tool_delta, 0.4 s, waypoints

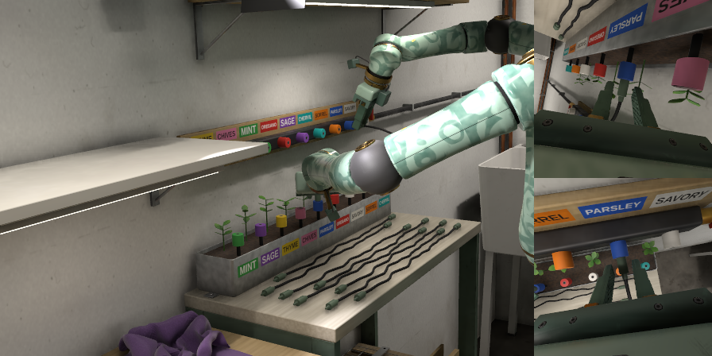R 237 223 1816, -28 87 39, 56 -18 81, 28. L 106 363 1609, -1 45 89, -100 1 -1, 28. Base. Camera 1362, -1 20 98, 100 4 0

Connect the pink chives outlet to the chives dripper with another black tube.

R496501483499500502494 L496495480501500500493 B500500500
